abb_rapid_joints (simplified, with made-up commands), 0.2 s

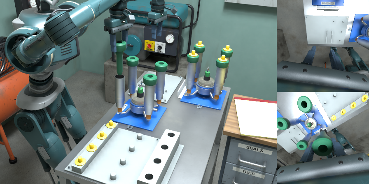R joints 126 33 -93 104 -57 98 -77, 376 -104 340, 1 1 -100, -51 -86 -1, 51. L joints 112 50 -94 92 105 -101 19, 479 271 272, 1 -1 -100, -40 -92 0, 42. Torso joints 447. Base. Camera 650 -1209 783, -15 86 -49, 98 18 2
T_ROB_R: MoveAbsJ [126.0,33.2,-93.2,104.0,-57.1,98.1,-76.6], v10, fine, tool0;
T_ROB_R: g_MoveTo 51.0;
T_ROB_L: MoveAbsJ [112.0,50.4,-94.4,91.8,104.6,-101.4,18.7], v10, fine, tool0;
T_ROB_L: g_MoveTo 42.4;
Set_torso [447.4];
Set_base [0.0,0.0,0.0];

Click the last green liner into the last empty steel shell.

T_ROB_R: MoveAbsJ [124.1,34.0,-93.9,106.6,-59.0,95.9,-75.7], v100, fine, tool0;
T_ROB_R: g_MoveTo 41.3;
